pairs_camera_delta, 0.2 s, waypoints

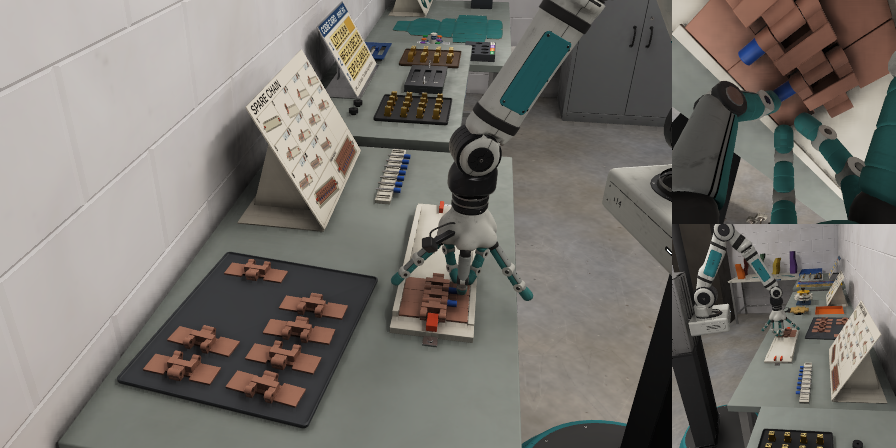R 223 101 1166, 2 87 50, 21 -49 85, 20, tips 0 -18 146, 112 -37 129, 10 15 146, -11 15 146, -108 -35 133. Base. Camera 703, -2 -87 -50

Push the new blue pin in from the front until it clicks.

position x=+5 y=-2 z=-3 rotation rx=+0.0 ry=+0.2 rz=+0.4 grip=+1 thumb thumb_x=+0 thumb_y=-1 thumb_z=+1 index index_x=-1 index_y=+1 index_z=+0 middle middle_x=+0 middle_y=+0 middle_z=+0 ring ring_x=+0 ring_y=-1 ring_z=+0 little little_x=-4 little_y=-1 little_z=-4 | base forward=+0 left=+0 turn_left=+0.0
